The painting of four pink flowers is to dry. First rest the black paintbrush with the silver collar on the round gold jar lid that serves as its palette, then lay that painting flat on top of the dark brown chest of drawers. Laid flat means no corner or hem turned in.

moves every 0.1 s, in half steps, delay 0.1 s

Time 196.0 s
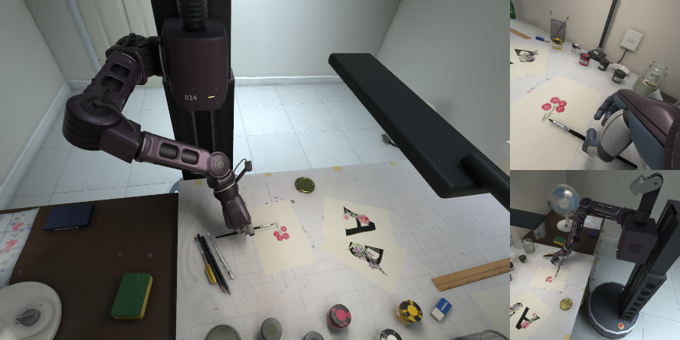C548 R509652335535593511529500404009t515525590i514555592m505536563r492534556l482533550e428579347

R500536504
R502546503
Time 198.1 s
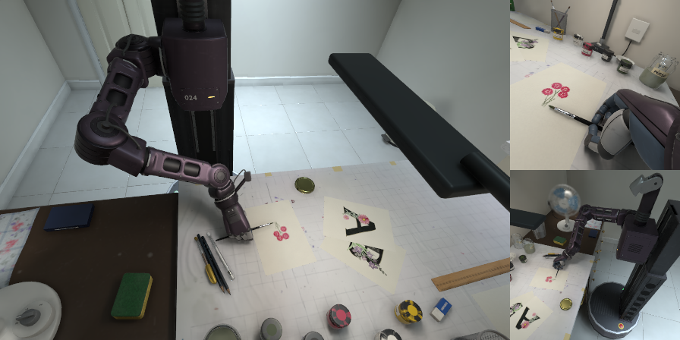C548 R509663336535593511529500404000t515531590i516545591m505536561r492534554l482533549e428590347

R501480502t500502499i500498499r500500498l500500498
R501478502m500500497r500500498l500500498
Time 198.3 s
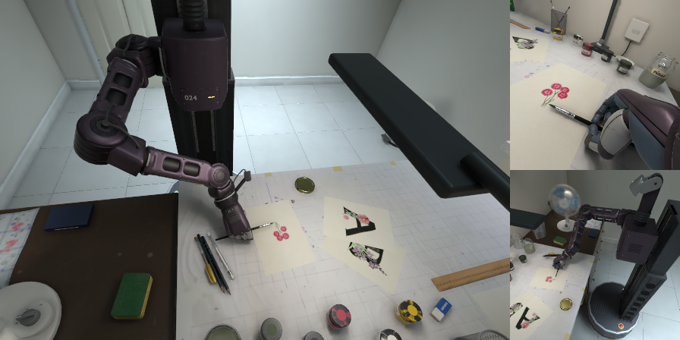C548 R509662336535593511529500404000t515531590i516545592m505536559r492534553l483533548e427590347

R501468502m500501498r500501498l500501499
R501458502m500501499l500501499
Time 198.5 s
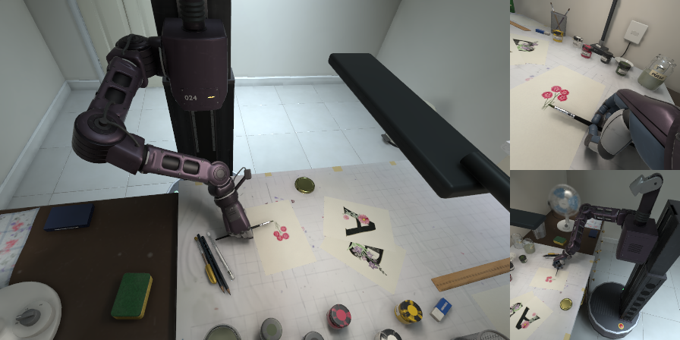C548 R509660336535593511529500404000t515531590i516545592m505536557r492533552l482533547e427588347

R501456502
R502464503
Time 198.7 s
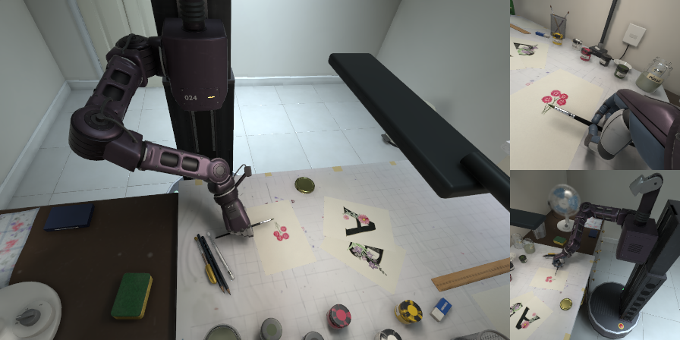C548 R509656336535593510529500404000t515531590i516545592m505537556r492534551l482534546e427586347

R501480502
hold
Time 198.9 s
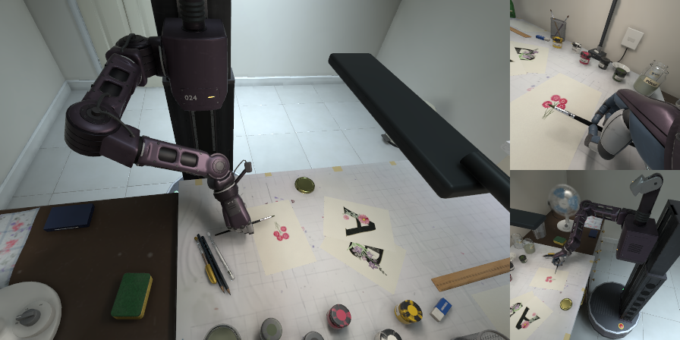C548 R509652336535593511529500404000t515531590i516545592m505537556r492534550l482534546e426582347

hold
R503500505
